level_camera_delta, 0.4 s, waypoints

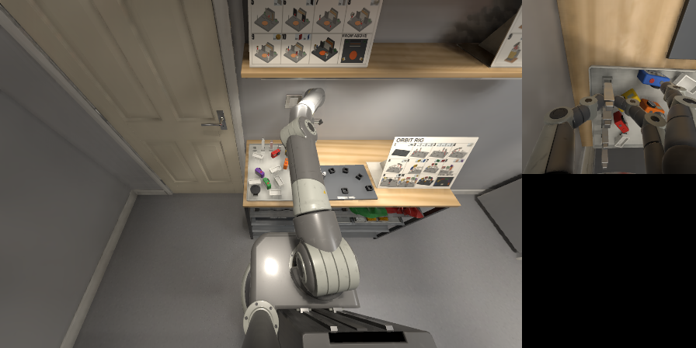R 232 796 779, -13 99 -6, 1 -6 -100, 12, tips 0 -19 175, 30 95 176, 0 16 177, -30 96 176. Base. Camera 897, 0 84 55, 100 0 0

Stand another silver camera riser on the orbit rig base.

R524487478500497500488t500515494i500499500m500475488r500499500 B500500500
